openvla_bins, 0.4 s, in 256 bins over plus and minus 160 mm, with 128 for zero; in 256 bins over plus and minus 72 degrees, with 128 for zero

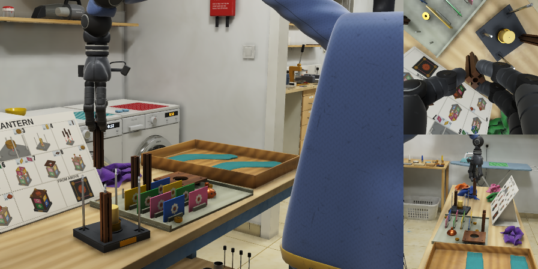R -276 -31 1340, -2 98 18, 4 18 -98, 12, tips 0 -18 176, 15 17 178, -15 17 178. Camera 506, 2 -98 -19

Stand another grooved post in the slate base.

118 120 62 128 131 129 0 128 128 128 128 128 128 128 128 128
